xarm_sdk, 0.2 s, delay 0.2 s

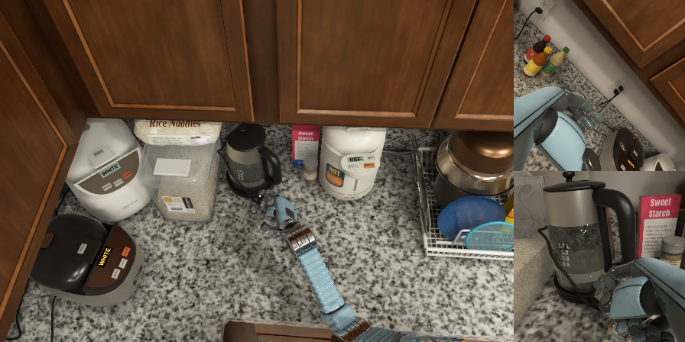R 464 -649 81, 67 4 -74, -7 -99 -12, 0, tips 34 119 85, 31 166 128, 6 63 69, -10 58 63, -22 58 57. L 537 12 453, 13 -99 -11, -92 -16 35, 108, tips 16 -23 126, 25 -155 127, 7 -155 127, -11 -156 122, -28 -156 103. Camera 333 63 1377, 10 -55 -83, -99 -9 -6
right.set_servo_cartesian([464.2, -649.3, 80.6, -170.6, -41.1, -10.4])
right.set_gripper_position(0)
right.move_thumb(34.3, 119.2, 85.3)
right.move_index(31.0, 166.2, 127.6)
right.move_middle(6.1, 62.6, 69.0)
right.move_ring(-9.6, 58.2, 62.8)
right.move_little(-21.5, 57.7, 56.8)
left.set_servo_cartesian([536.8, 12.2, 452.9, 107.2, -68.5, -8.7])
left.set_gripper_position(850)
left.move_thumb(16.1, -22.8, 126.3)
left.move_index(24.9, -155.3, 127.3)
left.move_middle(6.5, -155.1, 127.3)
left.move_ring(-11.4, -155.8, 122.5)
left.move_little(-28.0, -155.7, 103.1)

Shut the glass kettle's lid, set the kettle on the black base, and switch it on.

right.set_servo_cartesian([443.7, -600.1, 118.1, -170.2, -40.8, -10.6])
right.move_thumb(34.3, 119.1, 85.3)
right.move_index(31.0, 166.3, 127.5)
right.move_middle(6.0, 62.6, 68.9)
right.move_ring(-10.0, 58.3, 62.8)
right.move_little(-20.9, 57.7, 56.5)
left.set_servo_cartesian([536.8, 12.4, 452.7, 107.2, -68.5, -8.6])
